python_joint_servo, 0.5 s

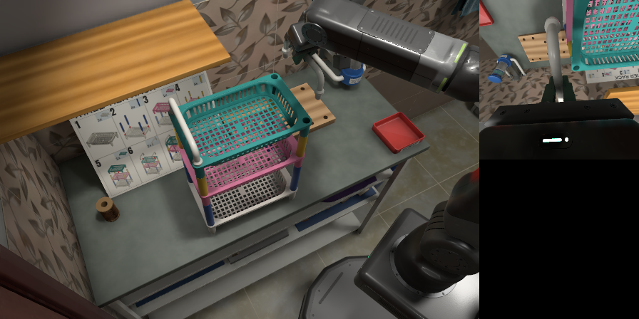R joints -8 9 80 -13 71 34, 525 -42 438, 36 -16 -92, 40 91 0, 12. Torso joints 461. Camera 189 515 1000, 38 -40 -83, -74 -67 -2
arm.servo_j([-0.147, 0.157, 1.399, -0.221, 1.241, 0.599])
arm.gripper.move(0.012)
torso.move(0.461)

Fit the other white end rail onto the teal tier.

arm.servo_j([-0.211, 0.146, 1.396, -0.236, 1.269, 0.659])
arm.gripper.move(0.000)
